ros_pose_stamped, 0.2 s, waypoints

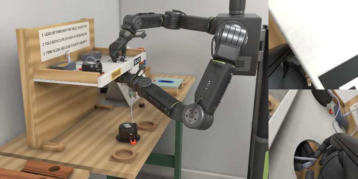R 566 24 282, 11 -5 -99, 41 91 0, 13, tips 14 21 91, 14 58 91, 5 36 63, -8 34 56, -18 33 50. L 569 18 265, 37 -88 31, -92 -39 0, 2, tips 14 -28 90, 16 -47 92, 5 -38 55, -9 -36 49, -18 -34 45. Base. Camera 106 1460 588, 25 -93 -28, -97 -26 -1
right_pose: {position: {x: 0.5665, y: 0.0239, z: 0.2816}, orientation: {x: 0.208, y: 0.976, z: -0.012, w: 0.061}}
right_gripper: {position: 0.0133}
right_thumb: {thumb_x: 0.0137, thumb_y: 0.0211, thumb_z: 0.0907}
right_index: {index_x: 0.0141, index_y: 0.0578, index_z: 0.0914}
right_middle: {middle_x: 0.0052, middle_y: 0.0362, middle_z: 0.0626}
right_ring: {ring_x: -0.0085, ring_y: 0.0337, ring_z: 0.0556}
right_little: {little_x: -0.0179, little_y: 0.0327, little_z: 0.0503}
left_pose: {position: {x: 0.5687, y: 0.0179, z: 0.2647}, orientation: {x: 0.491, y: -0.325, z: 0.674, w: 0.445}}
left_gripper: {position: 0.0017}
left_thumb: {thumb_x: 0.0142, thumb_y: -0.0279, thumb_z: 0.0902}
left_index: {index_x: 0.0161, index_y: -0.0465, index_z: 0.0919}
left_middle: {middle_x: 0.0054, middle_y: -0.0378, middle_z: 0.0546}
left_ring: {ring_x: -0.0087, ring_y: -0.0357, ring_z: 0.0489}
left_little: {little_x: -0.0178, little_y: -0.0342, little_z: 0.0445}
base: {forward: 0.0000, left: 0.0000, turn_left: 0.000}

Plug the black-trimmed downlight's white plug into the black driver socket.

right_pose: {position: {x: 0.5652, y: 0.0236, z: 0.2692}, orientation: {x: 0.209, y: 0.976, z: -0.012, w: 0.060}}
right_gripper: {position: 0.0136}
right_thumb: {thumb_x: 0.0138, thumb_y: 0.0211, thumb_z: 0.0908}
right_index: {index_x: 0.0137, index_y: 0.0578, index_z: 0.0914}
right_middle: {middle_x: 0.0051, middle_y: 0.0362, middle_z: 0.0627}
right_ring: {ring_x: -0.0085, ring_y: 0.0340, ring_z: 0.0559}
right_little: {little_x: -0.0172, little_y: 0.0328, little_z: 0.0503}
left_pose: {position: {x: 0.5683, y: 0.0183, z: 0.2647}, orientation: {x: 0.491, y: -0.325, z: 0.674, w: 0.445}}
left_gripper: {position: 0.0004}
left_thumb: {thumb_x: 0.0148, thumb_y: -0.0319, thumb_z: 0.0888}
left_index: {index_x: 0.0166, index_y: -0.0419, index_z: 0.0895}
left_middle: {middle_x: 0.0055, middle_y: -0.0378, middle_z: 0.0547}
left_ring: {ring_x: -0.0088, ring_y: -0.0357, ring_z: 0.0482}
left_little: {little_x: -0.0173, little_y: -0.0342, little_z: 0.0447}
base: {forward: 0.0000, left: -0.0001, turn_left: 0.000}
